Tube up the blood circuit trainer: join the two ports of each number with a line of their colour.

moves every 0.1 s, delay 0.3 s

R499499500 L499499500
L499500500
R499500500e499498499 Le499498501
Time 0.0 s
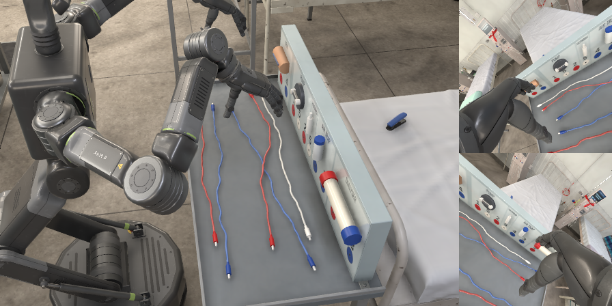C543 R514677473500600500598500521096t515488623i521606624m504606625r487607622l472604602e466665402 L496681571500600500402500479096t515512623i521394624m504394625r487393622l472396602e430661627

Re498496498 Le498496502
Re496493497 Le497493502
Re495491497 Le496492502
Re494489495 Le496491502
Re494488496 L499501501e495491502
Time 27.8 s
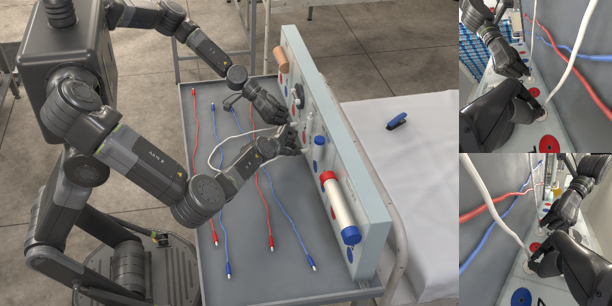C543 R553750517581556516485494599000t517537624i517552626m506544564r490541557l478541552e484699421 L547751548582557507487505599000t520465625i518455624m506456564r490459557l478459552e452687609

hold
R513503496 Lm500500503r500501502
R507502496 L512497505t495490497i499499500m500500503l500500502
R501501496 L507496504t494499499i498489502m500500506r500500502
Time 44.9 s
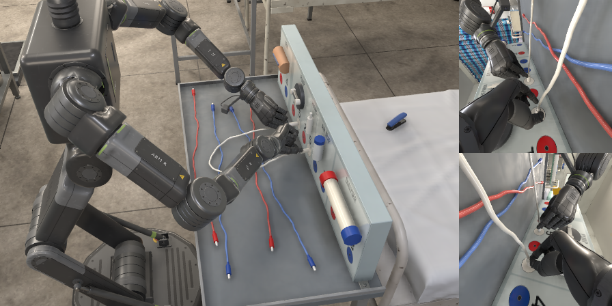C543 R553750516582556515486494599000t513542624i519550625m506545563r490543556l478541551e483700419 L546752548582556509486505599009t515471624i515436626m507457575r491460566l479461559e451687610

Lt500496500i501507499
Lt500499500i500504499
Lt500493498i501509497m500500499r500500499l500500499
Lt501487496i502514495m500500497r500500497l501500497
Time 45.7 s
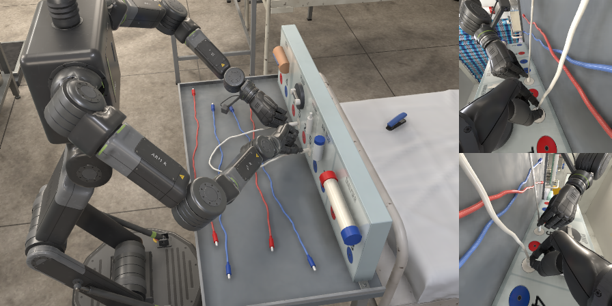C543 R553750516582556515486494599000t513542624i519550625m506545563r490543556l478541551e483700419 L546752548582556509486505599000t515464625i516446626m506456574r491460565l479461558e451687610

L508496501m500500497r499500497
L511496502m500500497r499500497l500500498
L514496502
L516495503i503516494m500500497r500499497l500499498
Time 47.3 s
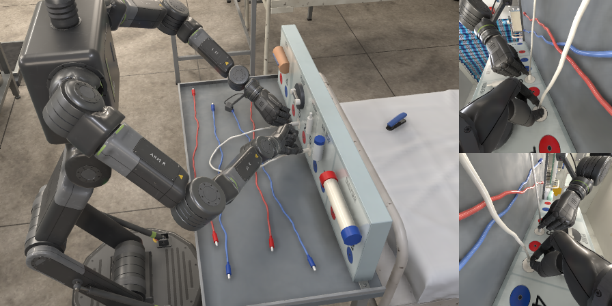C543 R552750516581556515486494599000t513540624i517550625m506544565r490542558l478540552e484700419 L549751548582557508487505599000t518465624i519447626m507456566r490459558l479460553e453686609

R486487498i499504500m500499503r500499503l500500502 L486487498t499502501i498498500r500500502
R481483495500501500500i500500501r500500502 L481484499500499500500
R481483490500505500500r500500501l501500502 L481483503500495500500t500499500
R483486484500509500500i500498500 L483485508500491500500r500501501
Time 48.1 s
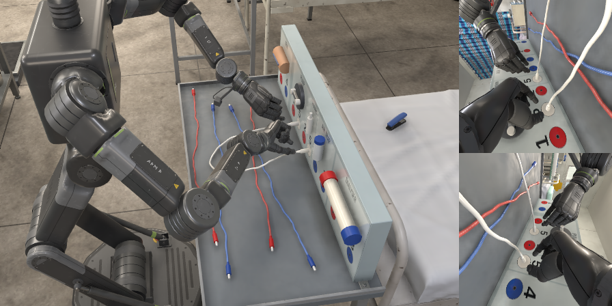C543 R545743511582556508494494600011t515529625i515565625m506543574r490541566l479539559e479701413 L540742551582556515478505597010t515471624i515435625m507457574r490460566l479461560e453673615

R491492468500520500500 L490491523500479500500
R490492468500520500500 L490492523500479500500
R491494469500520500500 L491493522500480500500
R492495470500519500500 L491495520500480500500
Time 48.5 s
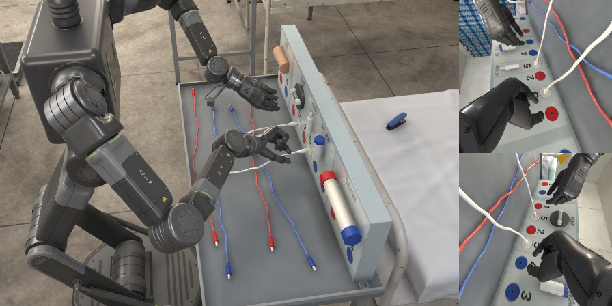C543 R541740498581557487520494598011t515529625i515565625m506543574r490541566l479539559e471707408 L536740561574557537452506588010t515471624i515435625m507457574r490460566l479461560e453668617

R493498473500519500500 L491497518500479500500e504502497
R494500474500520500500 L491500518500479500500
R494501476500520500500 L492501516500480500500
R494502476500520500500 L491502517500479500500
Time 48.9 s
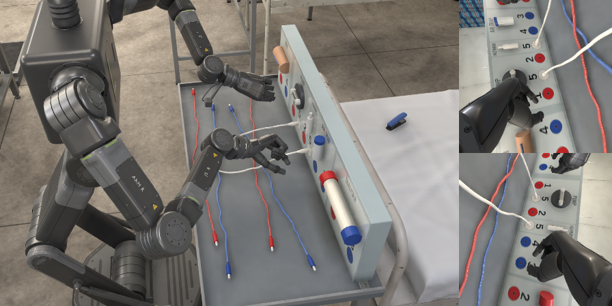C543 R538738485575557466545494589011t515529625i515565625m506543574r490541566l479539559e464711406 L532738570561557555430506571010t515471624i515435625m507457574r490460566l479461560e451668618

R494502477500519500500 L492501516500479500500
R494502477500519500500e495507509 L491501516500480500500
R495502476500519500500e497506509 L492501517500480500500
R495502476500520500500e497506509 L492502517500479500500e507505492
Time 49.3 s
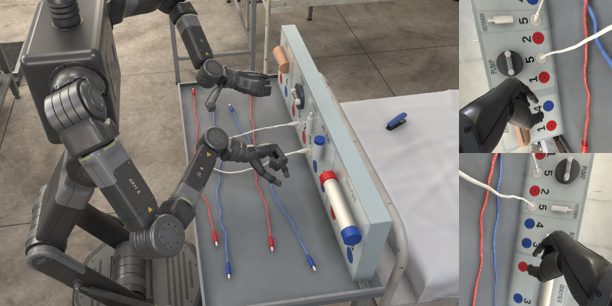C543 R535739474562558447568493573011t515529625i515565625m506543574r490541566l479539559e460715409 L528739578542557570412506548010t515471624i515435625m507457574r490460566l479461560e453671616

R495502476500520500500 L492502517500479500500
R495502475500520501500 L492502517500480500500
R495503475500519501500 L492503518500480501500
R495504475500519500500 L493503518500480501500
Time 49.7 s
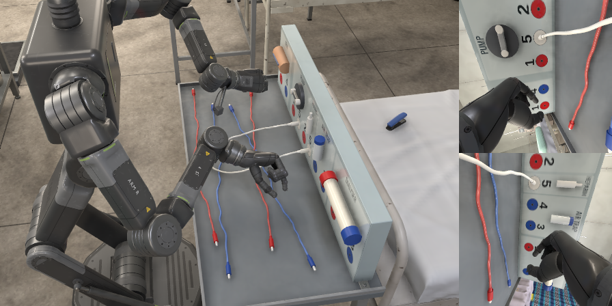C543 R533740464546558433585493553011t515529625i515565625m506543574r490541566l479539559e457718412 L524740585521558579403506522010t515471624i515435625m507457574r490460566l479461560e455674613

R495509474500518500500 L495508519500481500500
R495515473500518500500 L497515520500482500500
R495522472500516501500 L501521522500483500500e506511489
R495524473500514500500 L503524521500485500500e506511488
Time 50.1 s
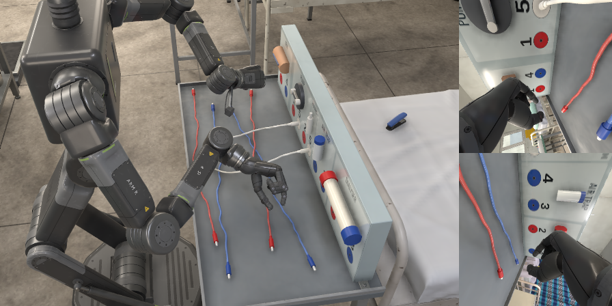C543 R530742454527559423596494529011t515529625i515565625m506543574r490541566l479539559e456720415 L520741593498558581400505494010t515471624i515435625m507457574r490460566l479461560e457677611

R495520479500511500500 L503520516500489500500
R496514485500508500500 L501514511500492500500
R498506493 L500505505
hold
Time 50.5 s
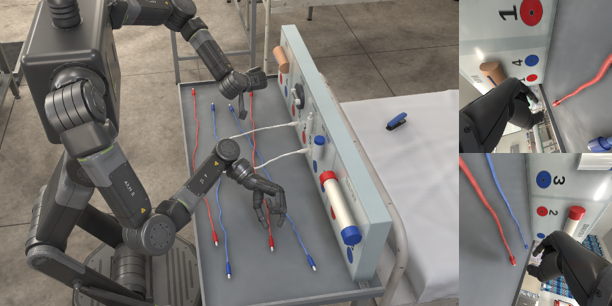C543 R528750443509559420600494507011t515529625i515565625m506543574r490541566l479539559e453722416 L520750602480558579404505472010t515471624i515435625m507457574r490460566l479461560e459682607

L499499500500500499500
R499499500 L499499500
hold
R499502500 L500501499500501500500
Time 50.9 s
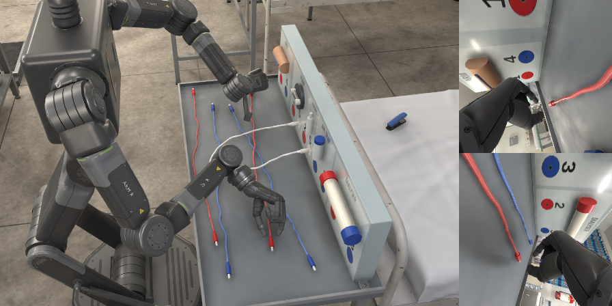C543 R527753440505559419600495503011t515529625i515565625m506543574r490541566l479539559e452722417 L520753603476558577406505467010t515471624i515435625m507457574r490460566l479461560e459684605

R499506500 L500504499500503500500
R499511500 L500510500500505500500
R499516500 L500515500500507500500
R499517500 L499517500500506500500
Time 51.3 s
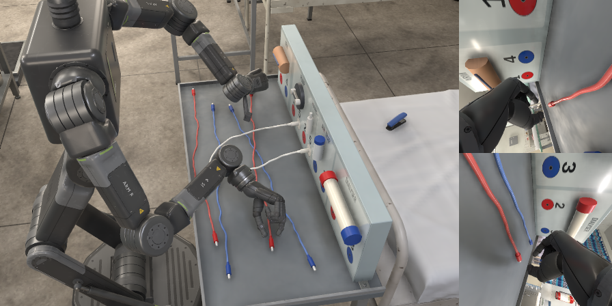C543 R527754440505559419600495503011t515529625i515565625m506543574r490541566l479539559e452722417 L520753604476559578406505467010t515471624i515435625m507457574r490460566l479461560e459684605

R499515499 L499515500
R499511499 L499512500
R499507499 L500507500
R499503500 L500503499
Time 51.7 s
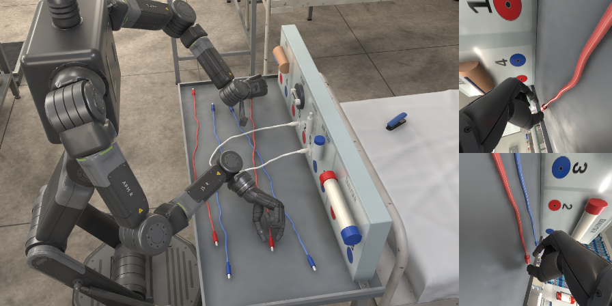C543 R527760441505559419600495503011t515529625i515565625m506543574r490541566l479539559e451723418 L521759604482559579403505475010t515471624i515435625m507457574r490460566l479461560e458686604

hold
hold
R500500499
Rt503499500 Lt503501501
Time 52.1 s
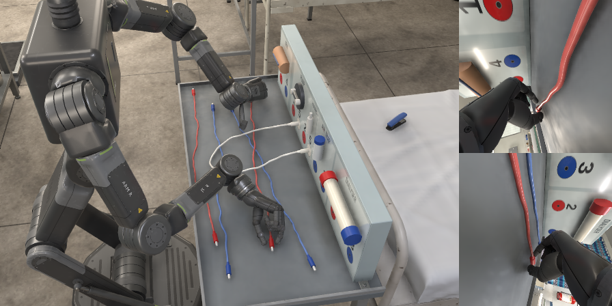C543 R527762441506559419600495503010t513529624i515565625m506543574r490541566l479539559e450724419 L521762604483559579403505475010t513471624i515435625m507457574r490460566l479461560e458688603

Rt502503500i500498500 Lt502498500i500503500
Rt502506500i500496500 Lt502496500i500505500
Rt502505500 Lt502495500i501505500
Rt502506500i501496500 Lt502495500i501506500
Rt502505500i501496500 Lt502495500i501505500
Rt502505500i501496500 Lt502495500i501506500
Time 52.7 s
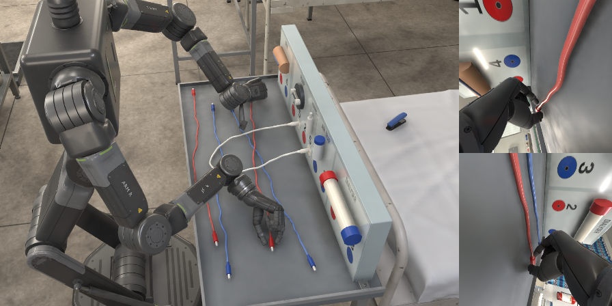C543 R527763441505559419600495503007t513532625i515562625m506543574r490541566l479539559e450724419 L521762604483559579403505475007t513469624i515438626m507457574r490460566l479461560e458688603

Rt502502500i500499500 Lt502497499i501505498
Rt502507498i501494498m500500499l500500499 Lt502491497i501510496m500500498r500500498l500500498
Rt502512496i501489496m500500497r500500497l500500497 Lt502486495i502515494m500500497r500500497
Rt503515495i502486495l501500497 Lm500500497l501500497
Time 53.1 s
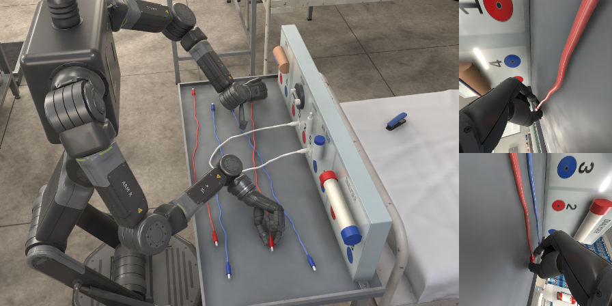C543 R527762440506559419600494503002t513535625i516560626m506543574r490541566l479539559e450724419 L521762604483559579403505475002t514466625i516441627m507457574r490460566l479461560e458688603

Rm500500497 Lt503486495m500500497r500500497
Rt503513496m500500497r500500497l501501497 Lm500500497r500500497l501499497
Rt503514495i503485495m500500497 Lm500500497r500500497
R497497500500499500500m500500497r500500497 L497497499500501500500m500500497r500500497l500500498
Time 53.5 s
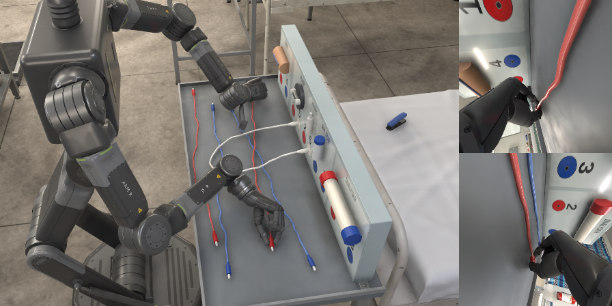C543 R527763440506559419600494503000t513537624i516559625m506544572r490541563l479539557e450724419 L521762604483559579403505475001t514465624i516442625m507457571r490460563l479461557e458688603

R494493500m500500497r500500497l500500498e500498494 L494493498t502487496m500500497r500500497l500500498
R489487500500498500500t502512496i501488496m500500497l500500498 L489486497500502500500t501489497i502513496m500500497l500500498
R485480499500497500500t501508498i500492498m500500497r499501497 L482479495500503500500t501494498i502509497m500500497r500499498l500499498e492487516
R476475499500497500500t501506498i500494498m500500497l500501499 L469474493500503500500t501495499i501507498e487484521
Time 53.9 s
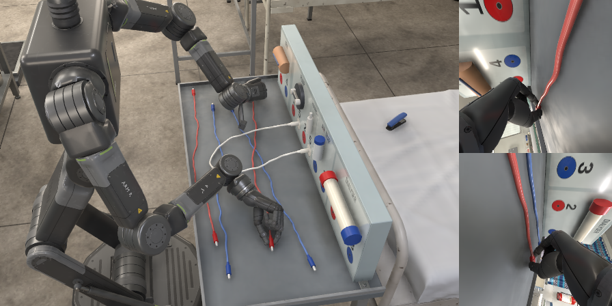C543 R527762441506559419600495504000t514537624i517559626m507544568r491541560l479540554e450724418 L520762603483559579403505476000t514465624i516442626m507456568r491460560l479460554e458688603

R469472498500497500500i501493498m500501498 L458472491500503500500t501494498i501508497m500499499r499498499l500499499e482486523
R462472498499497500500t502508498i501492497r500501500 L448472490500503500500t501491498i501509497m500499499e478487524
R460472497499497500500t502510497i501491497r500501500l500501500e472503487 L444472490500503500500t501490497i502510496r499499499l500499499
R459475496500496500500t502511497i502490497m500500499r500501499e461506493 L441474489500503501500t501488497i502511496m500499499r500499499
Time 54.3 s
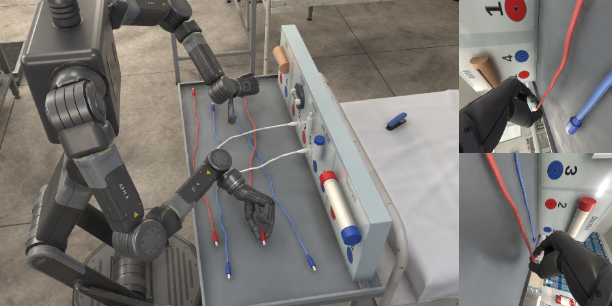C543 R520754440509559420600495507001t514536624i516559626m507544565r490541557l479540552e448723413 L511754601486559580402505480001t514466624i516442626m507456565r491459558l479459552e455684609

R460479495500496501500t502513496i502489496r500501499l500501499e454507495 L441479488500504501500t501487496i502513495
R467485495499496501500t502514495i502487495e461504496 L451485490501504501500t501486496i502514495m500500499r500499499
R476490495499497500500t502515495i502486495r500501499e470501497 L464490492501503501500
R483494496500497500500t501510497i501490497e475500497 L474494493501503501500
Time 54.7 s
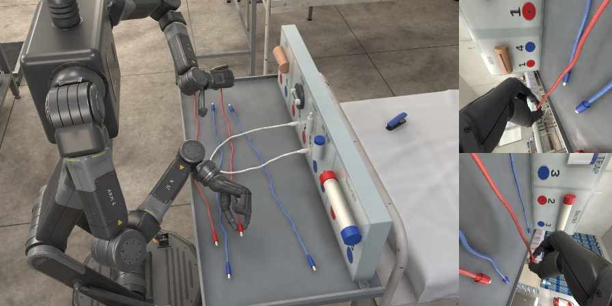C543 R504744439514559421599495513001t514536624i516559626m507545564r490542557l478542552e437723407 L490744597490559580401505485001t514465624i516442625m507455564r490458557l478458551e445679618

R486495496500496500500t501506498i501494498e478498496 L478495493500504501500t501490497i502511496e474515505
R496494496500493501500m500500501r500500501l500499501e487494489 L487494493500507501500t500495499i501507498e468516507
R507493496499488500500i501493498r500499501 L499493494500511501500t500494498i501508497m500500501r500500501e475506507
R525494495499483501500l501499501 L520494493500517500500t500495498i501507498l500500501e493491506
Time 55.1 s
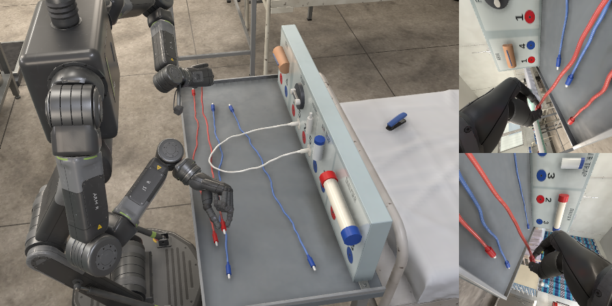C543 R495740438517559421598495518001t514536624i516559626m507545563r490543556l478542551e424724406 L475740594495559581401505490001t514465624i516442626m507455563r490457556l478458551e439678622

R539498495500481501500 L538496493500520500500t500494498
R546498496500480501500t500508498i501492498m500500501r500500501l501500501 L546497491500521501500t500493498i501508498
R543498498500480501500t500509498i501491497r499500500 L545498487500521501500t501492498i502509497
R536498501500479501500t501511497i502489496m500500499r500501499l500501499 L539499481500521501500t501490497i502511496r500500499
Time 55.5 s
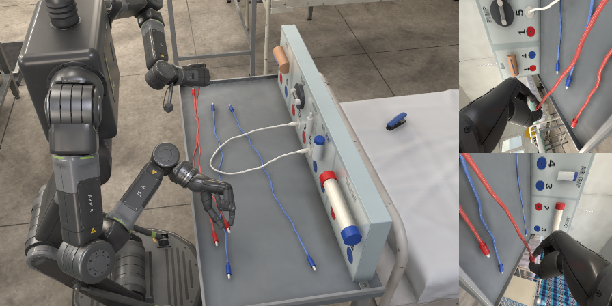C543 R500738436531558425594496535002t514536624i516559626m507545564r490542557l478541552e422720399 L478738591508559580400504508002t514466624i516442626m507455564r490457557l478458552e430681624

R532499503501479501500t501512496i502488495 L536499476500521501500t501489497i502512496m500500499l500500499
R529500504501479501500t502514495i502487495 L533499473499521501500t501488496i502513495e513493497
R529499504501479501500t502515495i502486495 L533499472499521501500t501486496i502514495e514493496
R527500505500479501500 L532501471499521501500e515494495
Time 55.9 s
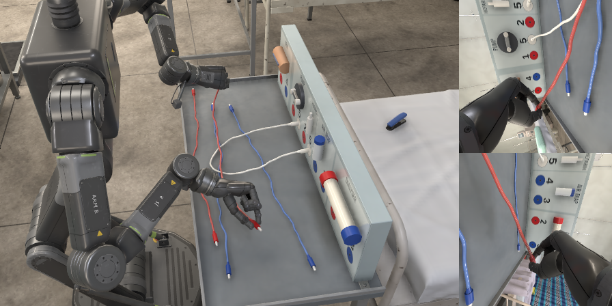C543 R516738437549559436580498559001t514536625i516558625m507545564r490543557l478541552e431712388 L496737585530559575406502535001t514465624i516442626m507455564r490457557l478458552e433677625

R525502506500479501500 L530502469499520500500
R523503508500479501500 L528502466499520500500
R522503510501479501500 L527502463500521501500
R520504511501479501500 L527503462500521501500
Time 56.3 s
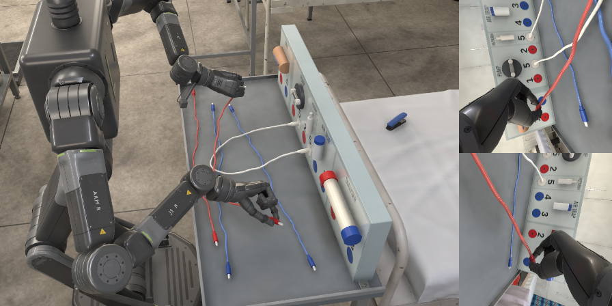C543 R528738439564559452561499579000t514536624i516558625m507545563r490543557l478542551e437702380 L509738573549560564420501560001t514465624i516442626m507455563r490458556l478458551e438674624

R519504510500479501500 L526504462499521501500e523496487
R517505510500479501500 L524505461499521501500
R516505512500479501500 L523505460499521501500
R513506513501480501500e531471498 L520507461500520501500
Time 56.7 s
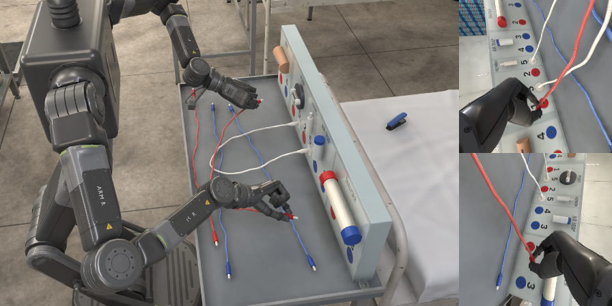C543 R537739444575560472536499593000t514536624i516558625m507545563r490543557l478542551e444694376 L521739558564560548440500580001t514464624i516442626m507455563r490458556l478458551e446674620

R511506513501481501500 L517507463500519501500
R511508511500483501500 L517508467499518501500
R513509511500485501500 L518508471499515501500
R517510508500489501500 L521510481499511500500
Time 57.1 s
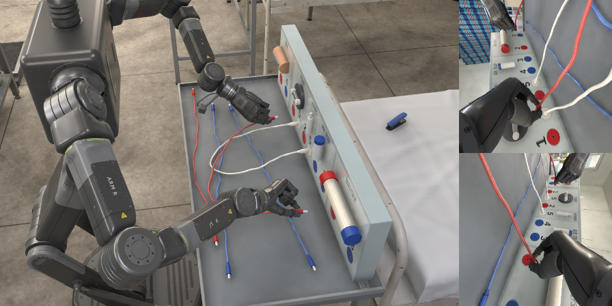C543 R544742450579561494508499600000t514536624i516558625m507545563r490543557l478542551e454685375 L531742542574561528464500593001t514464624i516442626m507455563r490458556l478458551e455674613

R521511505500494500500t501513496i502487496m500501499r500500499 L523511490t501490497i502512496r500499499
R522512503t501510497i502490497 L523513499500502500500
R521512503t501506498i501494498 L522512501t501493498i502509497
R518509502m500499501r500500501l500500501 L518509502t500495499i501507498r500500501
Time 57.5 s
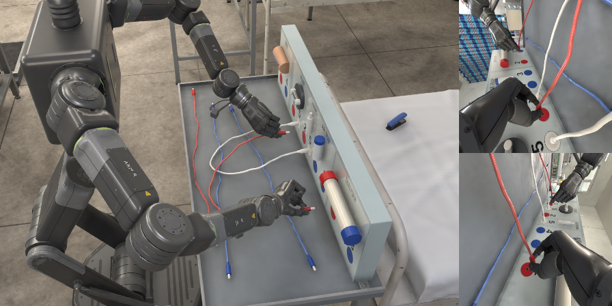C543 R550746453578562508490499600000t514536624i516558625m507545563r490543556l478542551e469673378 L539746531577562514483500598001t514464624i516442626m507455563r490457556l478458551e462675606

R512506501t501507498m500499502 L513506501m500500501l501500501
R506503501 L506503501r500501502
Lt501494498m499501502l501501501
L499498501
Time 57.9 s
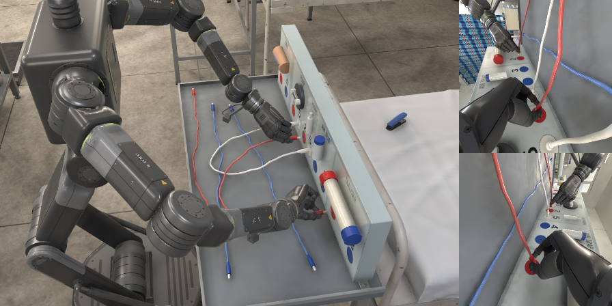C543 R559751454578562509489499599002t513535624i516559625m507545563r490543556l478542551e477673385 L548751531577562513483500599002t513465624i516442626m507455563r490457556l478458551e466678601

hold
hold
hold
hold
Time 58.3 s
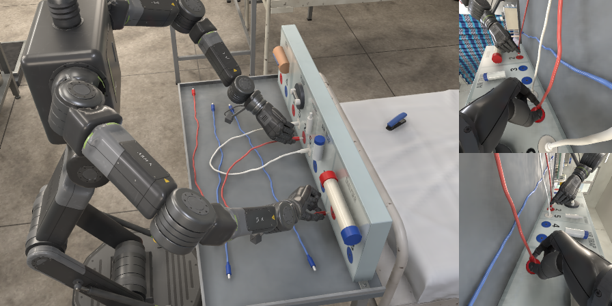C543 R560751454578562509489499599002t513536624i516559625m507544564r490543557l478542552e479673387 L549751531577562513483500599001t514465624i516442626m506456565r490458558l479459552e466679600

R499499502 L499499501
hold
Ri501493498m500500501r500499501l501499501
L499499501
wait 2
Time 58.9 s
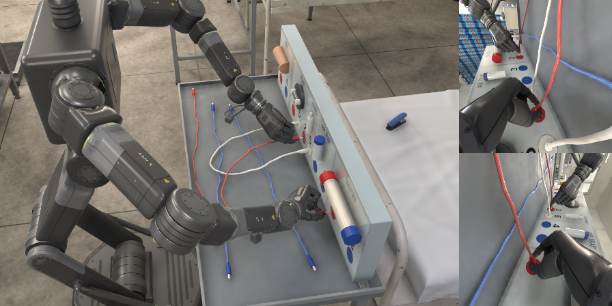C543 R560752455578562509489499599002t513536624i516559625m507544565r490542558l478541552e479673387 L549751531577562513483500599001t514465624i516442626m506456565r490458558l479459552e466679600

R501498501500502503500 L499498500499495502500e505494497
R503498501499503505500 L499498500499491503500
R504497501499503504500 L500498500
R504498501 L501500501500497501500
R503499501 L503499501
R503499502 L503498501
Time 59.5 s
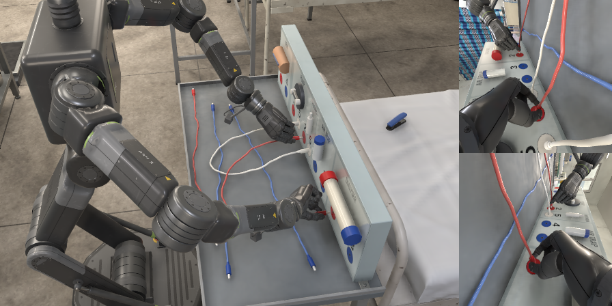C543 R560751455576564507491499600002t513536624i516559625m507544565r490542558l479541553e480671388 L549751531575564517477500597001t514465624i516442626m506456565r490458558l479459552e467678599

R503499501 L503498501
R504498501 L503499502
R504498501 L503499502
R504497501t500508498i501491497 L504498502t500493498i502508497
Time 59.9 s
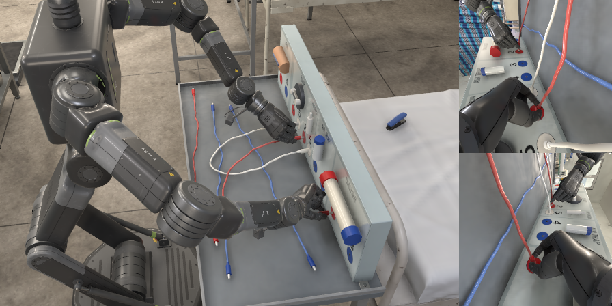C543 R562752455575566506493500600002t513536624i516559625m507544565r490542558l479541553e482670389 L550751531574564519475500597001t514465624i516442626m506456565r490458558l479459552e468677598

R504498501t500509497i502490496m500500499r499501499l500501499 Lt500492498i502509497m500499499
Rt499511497i502488496m500500498r499501498 L503499502t500490497i502510496r499499499l500499499
Rt499512496i502488496 Lt500488496i501511496m500499498
Rt499514495i502487495l500500499 Lt500487496i501512496
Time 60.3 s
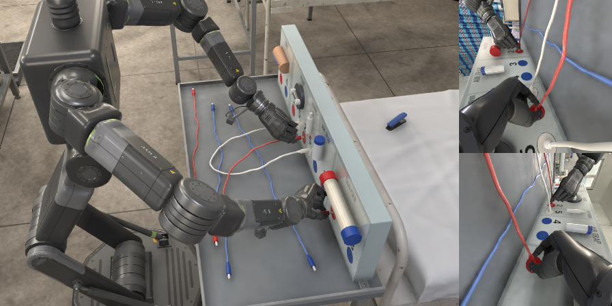C543 R563751455575566506493500600001t515536624i516559625m507544565r490542558l479541553e483670391 L551751531574565519475500597001t514466624i516442626m506456565r490458558l479459552e469677598

Rt499515495i502486495 Lt501485495i502513495r500500499
R501498500t499514495 Li502513495
R498498500
R495498499
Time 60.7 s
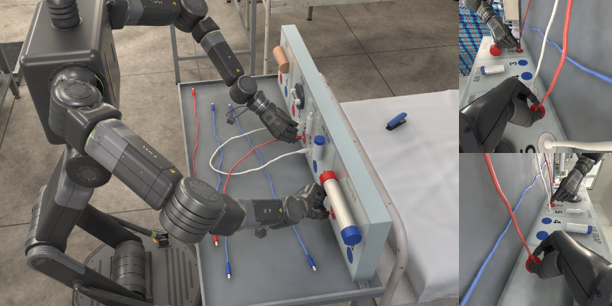C543 R563751455575566506493500600000t515536624i516558625m507544563r490543557l478542552e483670391 L551751532574565519475500597001t514465624i516443625m506455563r490457557l478458551e469677597

R494499500
R494499500t501509498i501490497m499501499
Rt502505499i501493498m499501500
Rm500500501l501500501
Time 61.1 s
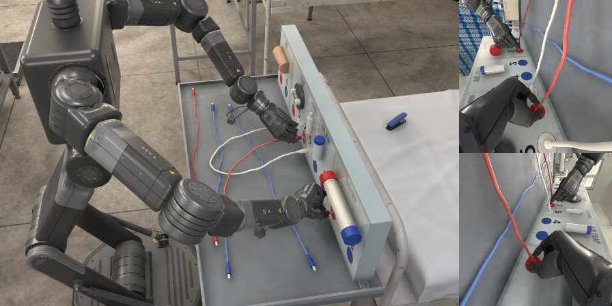C543 R563751455575566506493500600000t513536624i516558625m507544563r490543556l478542551e482670390 L551751532574565519475500597001t514465624i517443625m506455563r490457556l478458551e469677597

Rt502507498r500500501
Ri501494498m500499502
hold
R498499501500503504500
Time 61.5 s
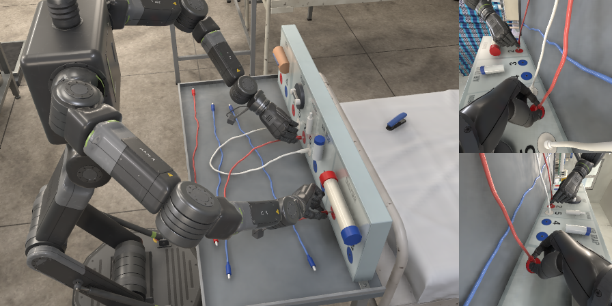C543 R561751455575565506493500600002t512535625i516558625m506545563r490543556l478542551e481670389 L551751532574565519475500597001t514465624i517443625m506455563r490457556l478458551e469677597

R499499502499506507500
R501498503499506506500
R502498502
R503498501
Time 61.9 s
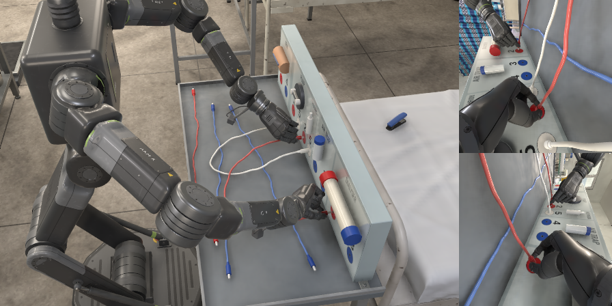C543 R561751454574567505494500600001t513536624i516559625m506544565r490543557l479542552e482670389 L551751532574565519475500597001t514465624i517443625m506455563r490457556l478458551e469677597

R503498501
R503499501
R503499501
R504498501
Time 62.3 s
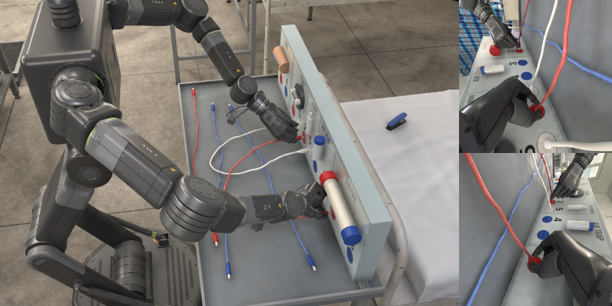C543 R562751455571571500499500600001t513536624i516559625m506544565r490543557l479542552e483668390 L551751532574565519475500597001t514465624i517443625m506455563r490457556l478458551e469677597

R504498501t502507498i501492498
hold
R503497501t503509498i501491497m500501499
Rt503510497i501490496r500500499
